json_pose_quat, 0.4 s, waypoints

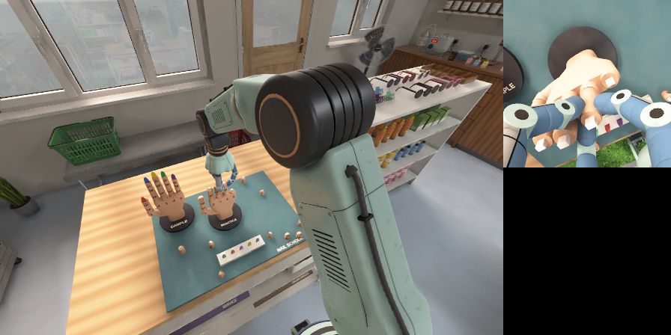R 514 54 192, -1 0 -100, -88 -48 1, 11, tips 0 -11 145, 14 8 145, -13 7 145. Base. Camera 47 174 712, 66 -32 -68, -44 -90 0
{"arm": {"position": [0.514, 0.054, 0.192], "rotation": [0.002, 0.861, -0.509, -0.002], "gripper": 0.011, "thumb": [0.000, -0.011, 0.145], "index": [0.014, 0.008, 0.145], "middle": [-0.013, 0.007, 0.145]}, "base": [0.000, 0.000, 0.000]}

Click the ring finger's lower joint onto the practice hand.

{"arm": {"position": [0.512, 0.055, 0.205], "rotation": [0.002, 0.862, -0.507, -0.003], "gripper": 0.016, "thumb": [0.000, -0.014, 0.146], "index": [0.016, 0.009, 0.146], "middle": [-0.016, 0.009, 0.146]}}
